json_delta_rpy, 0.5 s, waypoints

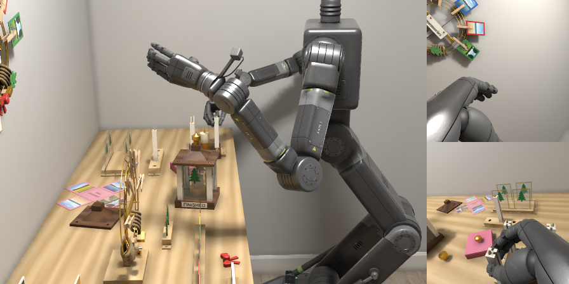R 394 -185 141, -13 73 -67, 98 20 3, 11, tips 16 33 125, 24 60 125, 7 59 126, -10 43 56, -22 42 50. L 415 352 493, 51 -84 18, -76 -54 -36, 96, tips 15 12 123, 21 -106 124, 4 -106 125, -13 -107 122, -28 -104 102. Base. Camera 44 1840 752, 17 -93 -32, -99 -17 -2

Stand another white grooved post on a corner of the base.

{"right": {"position": {"x": -0.1, "y": 0.2, "z": -6.8}, "rotation": {"roll": 0.0, "pitch": -0.1, "yaw": 0.2}, "grip": 0.00, "thumb": {"thumb_x": 1.5, "thumb_y": 17.6, "thumb_z": -5.6}, "index": {"index_x": -1.4, "index_y": -8.2, "index_z": -2.7}, "middle": {"middle_x": -1.1, "middle_y": -10.2, "middle_z": -4.7}, "ring": {"ring_x": -0.1, "ring_y": 0.2, "ring_z": -0.3}, "little": {"little_x": 0.7, "little_y": -0.8, "little_z": 0.6}}, "left": {"position": {"x": 0.3, "y": 0.0, "z": 0.0}}}
